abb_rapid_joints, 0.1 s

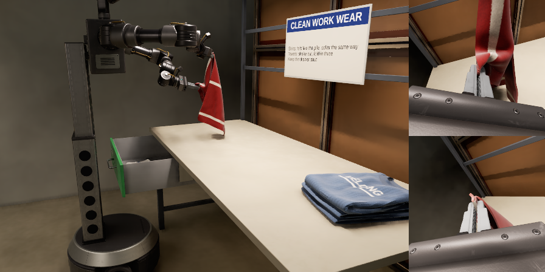R joints 88 39 -89 113 -21 -32 -62, 644 -57 1328, 72 62 -31, 56 -78 -29, 5. L joints 72 10 -106 109 -34 -99 113, 571 9 1138, 96 -5 -28, -16 -90 -41, 3. Torso joints 943. Base. Camera 4 -1963 1340, 29 93 -24, 95 -30 -1
T_ROB_R: MoveAbsJ [88.0,38.7,-88.5,113.3,-21.5,-32.2,-62.3], vmax, fine, tool0;
T_ROB_R: g_MoveTo 4.6;
T_ROB_L: MoveAbsJ [72.4,9.7,-106.0,108.9,-34.1,-98.7,113.4], vmax, fine, tool0;
T_ROB_L: g_MoveTo 3.3;
Set_torso [943.1];
Set_base [0.0,0.0,0.0];

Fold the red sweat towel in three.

T_ROB_R: MoveAbsJ [89.5,36.7,-88.9,115.3,-26.8,-41.2,-50.4], vmax, fine, tool0;
T_ROB_R: g_MoveTo 0.0;
T_ROB_L: MoveAbsJ [72.5,12.4,-104.6,111.5,-35.8,-98.4,108.7], vmax, fine, tool0;
T_ROB_L: g_MoveTo 5.1;
Set_torso [944.8];
